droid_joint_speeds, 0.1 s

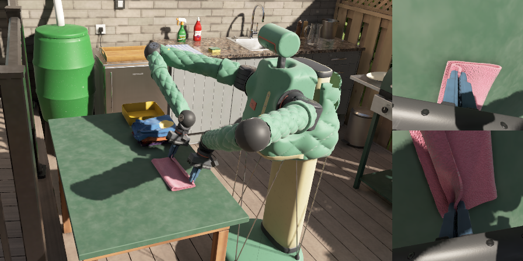R joints 103 45 -126 140 -129 70 15, 544 -146 833, 37 1 -93, 93 0 37, 3. L joints 106 34 -128 140 -127 69 24, 532 94 833, 37 1 -93, 93 0 37, 2. Torso joints 623. Base. Camera 1232 1521 1856, -40 -81 -44, -91 41 7

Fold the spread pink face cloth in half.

[-0.03, 0.00, 0.00, 0.02, -0.04, 0.02, 0.02, 1.00, -0.02, 0.00, -0.01, 0.01, -0.03, 0.01, 0.02, 1.00, -0.005, 0.000, 0.000, 0.00]
